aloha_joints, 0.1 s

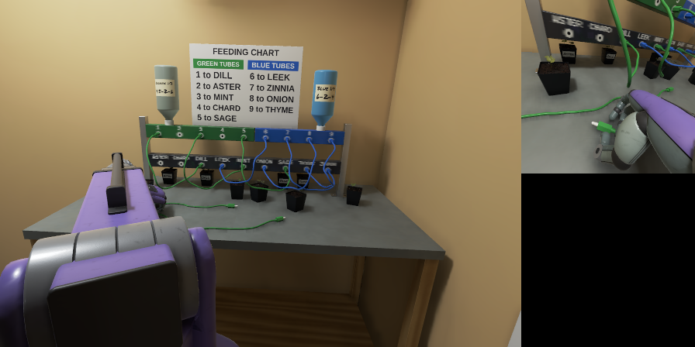R joints -51 87 53 -33 -56 92, 521 474 4, 15 41 -90, 94 -34 0, 9, tips 18 28 104, 18 68 105, 6 36 87, -9 31 78, -19 32 70. Torso joints 570. Base. Camera -114 -226 402, 88 39 -28, 42 -91 3
[-0.896, 1.514, 0.053, -0.584, -0.975, 1.600, 0.10, 0.018, 0.028, 0.104, 0.018, 0.068, 0.105, 0.006, 0.036, 0.087, -0.009, 0.031, 0.078, -0.019, 0.032, 0.070, 0.570, 0.000, 0.000, 0.000]

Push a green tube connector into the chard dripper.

[-0.897, 1.501, 0.056, -0.589, -0.964, 1.609, 0.10, 0.018, 0.028, 0.104, 0.018, 0.068, 0.105, 0.006, 0.036, 0.086, -0.009, 0.031, 0.077, -0.018, 0.032, 0.070, 0.570, 0.000, 0.000, 0.000]
